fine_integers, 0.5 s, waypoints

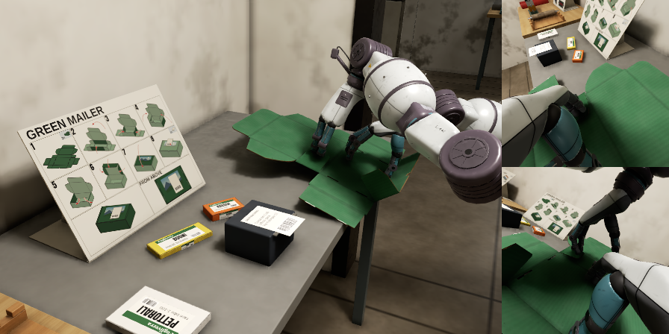R 765 -36 31, 30 17 -94, 93 16 33, 100, tips 21 -3 153, 30 118 154, 6 117 154. L 884 3 109, 26 -42 -87, -14 -91 39, 106, tips 21 5 153, 30 -121 154, 6 -121 154. Base. Camera 482 1243 596, 42 -80 -42, -88 -47 0
76537,-3629,3139,18926,22951,4976,9981,2127,-254,15299,2959,11799,15431,575,11734,15427,88353,322,10903,26887,-1120,4024,10576,2116,521,15326,2985,-12099,15435,614,-12090,15427,0,0,0

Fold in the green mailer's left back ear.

76638,-3654,1520,18920,22899,5134,10307,2131,-767,15295,2938,11763,15481,476,11343,15529,88686,-197,10104,26971,-1078,4024,10503,2122,512,15329,2980,-12038,15460,516,-11983,15527,6,-1,0
